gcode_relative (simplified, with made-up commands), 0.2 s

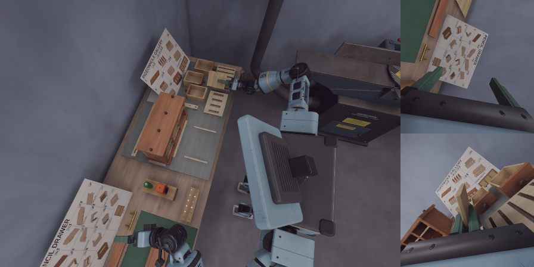R 475 -596 124, 100 -1 0, 0 -82 -58, 7. L 597 382 342, 84 28 -46, 43 15 89, 110. Base. Camera 338 213 1182, 13 -36 -92, -96 -28 -3

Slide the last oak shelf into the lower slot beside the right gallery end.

T1 G91 G1 X7.0 Y42.1 Z-2.2 A8.1 B-0.1 C0.3 S0.4
